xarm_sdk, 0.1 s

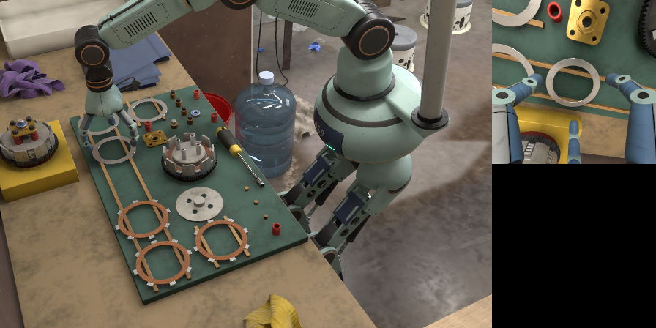R 616 -115 74, 0 0 -100, 29 96 0, 107, tips 0 -61 147, 53 31 147, -54 31 147. Base. Camera 785 989 940, -33 -67 -67, -90 44 0
arm.set_servo_cartesian([615.8, -115.1, 73.8, 179.8, -0.3, 163.2])
arm.set_gripper_position(642)
arm.move_thumb(0.0, -61.2, 146.9)
arm.move_index(53.4, 31.0, 146.9)
arm.move_middle(-53.7, 31.0, 146.7)
base.move(0.0, 0.0, 0.0)

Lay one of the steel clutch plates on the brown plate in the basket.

arm.set_servo_cartesian([615.8, -115.0, 70.3, 179.8, -0.3, 163.2])
arm.set_gripper_position(643)
arm.move_thumb(0.0, -61.4, 146.8)
arm.move_index(53.3, 30.9, 146.9)
arm.move_middle(-54.3, 31.1, 146.6)
base.move(-0.1, 0.0, 0.0)
